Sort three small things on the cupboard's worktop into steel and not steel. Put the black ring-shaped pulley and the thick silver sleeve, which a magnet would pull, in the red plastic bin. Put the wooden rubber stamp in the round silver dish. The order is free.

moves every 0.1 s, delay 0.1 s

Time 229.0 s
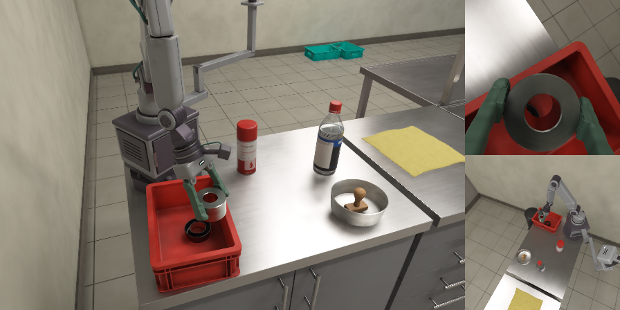C535 R484642390534591479447500415074

R482538480500514500500
R488541485500512500500
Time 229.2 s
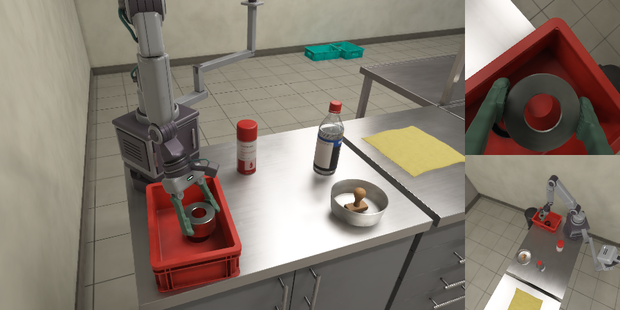C535 R478649384532591475436500423074

R493536490500509500500
R497526495500506501500
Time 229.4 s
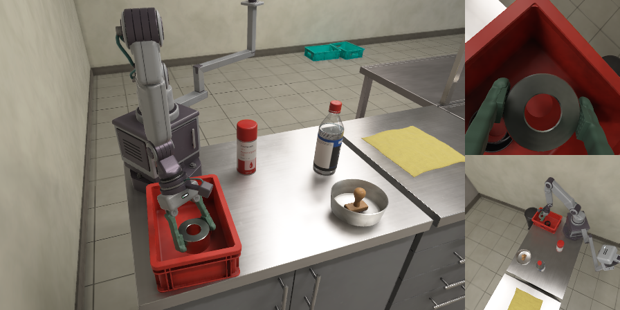C535 R475659381529591472430501429074

R499517498
R500511500500502500500
